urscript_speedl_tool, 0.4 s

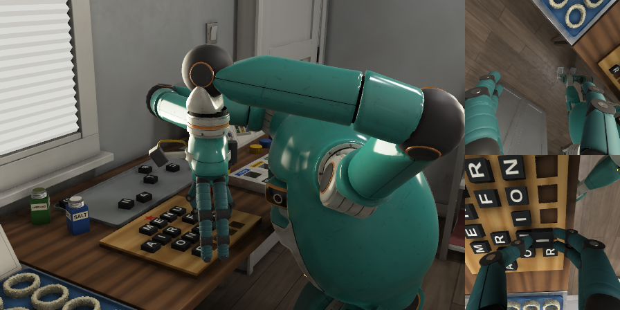R -44 526 1072, 0 100 0, 86 0 -50, 31, tips 0 -24 145, 12 24 147, -12 24 146. L -30 348 682, 0 100 0, -18 0 98, 126, tips 0 75 145, 12 -74 147, -12 -74 147. Base. Camera 606, 1 32 95, 100 -2 0

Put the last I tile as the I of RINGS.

speedl(in_tool([0.004, 0.034, 0.049, 0.00, -0.01, -0.01]), a=5) # right
rq_move(221) # right
set_thumb([0.000, 0.000, 0.000]) # right
set_index([0.000, 0.000, 0.000]) # right
set_middle([0.000, 0.000, 0.000]) # right
speedl(in_tool([0.000, 0.000, 0.000, 0.00, 0.00, 0.00]), a=5) # left
rq_move(0) # left
set_thumb([0.000, 0.000, 0.000]) # left
set_index([0.000, 0.000, 0.000]) # left
set_middle([0.000, 0.000, 0.000]) # left
set_base([0.000, 0.000, 0.000])
